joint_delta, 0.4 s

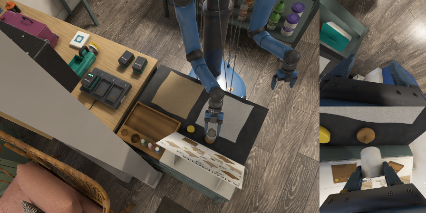R joints -17 17 92 -23 -67 31, 676 -123 973, 72 -16 -67, 23 97 1, 55. L joints 22 -8 125 6 -102 -20, 404 321 916, 26 0 -97, 0 100 0, 94. Torso joints 723. Base. Camera 1051 -235 2278, -39 -12 -91, 3 99 -14

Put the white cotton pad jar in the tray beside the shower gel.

R591415662557451403494 B500500500
